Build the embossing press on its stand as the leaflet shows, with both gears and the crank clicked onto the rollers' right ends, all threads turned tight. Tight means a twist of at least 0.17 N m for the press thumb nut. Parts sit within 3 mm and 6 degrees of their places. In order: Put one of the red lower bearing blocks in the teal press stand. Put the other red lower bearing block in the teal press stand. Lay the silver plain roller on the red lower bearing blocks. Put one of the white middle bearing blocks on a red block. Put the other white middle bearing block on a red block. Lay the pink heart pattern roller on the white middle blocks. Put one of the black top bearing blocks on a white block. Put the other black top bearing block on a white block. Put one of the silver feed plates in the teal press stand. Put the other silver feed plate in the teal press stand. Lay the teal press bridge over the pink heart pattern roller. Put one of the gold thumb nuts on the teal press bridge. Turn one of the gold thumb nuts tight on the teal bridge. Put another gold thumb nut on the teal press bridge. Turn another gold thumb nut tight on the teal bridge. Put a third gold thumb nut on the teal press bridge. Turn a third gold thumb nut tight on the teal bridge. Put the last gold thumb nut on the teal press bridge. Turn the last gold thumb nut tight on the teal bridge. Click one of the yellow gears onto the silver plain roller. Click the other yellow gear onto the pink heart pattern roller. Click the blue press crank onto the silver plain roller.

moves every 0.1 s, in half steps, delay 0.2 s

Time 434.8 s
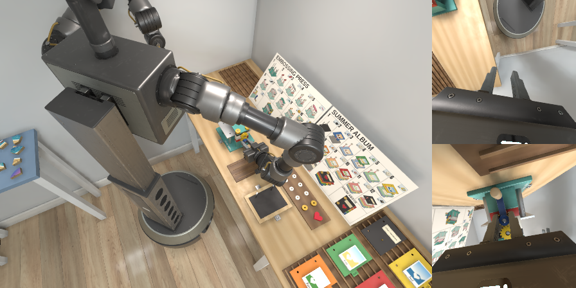C557 R530738406459537583410500456021e567649343 L436690465500600500400500497032e405584504

hold
hold
hold
R498500501
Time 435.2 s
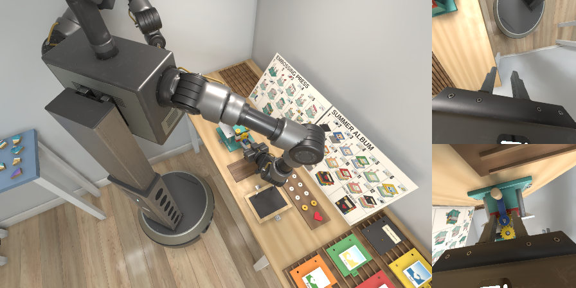C557 R531738405460537583410500456034e567648343 L436690465500600500400500498032e405584504

hold
hold
hold
R507494488
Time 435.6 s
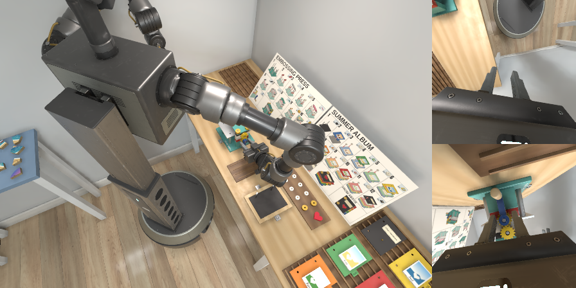C557 R530738406459537583410500456034e567648343 L436690465500600500400500498032e405584504

R513486473
R520480456
R522472448
R520452454
R516430468
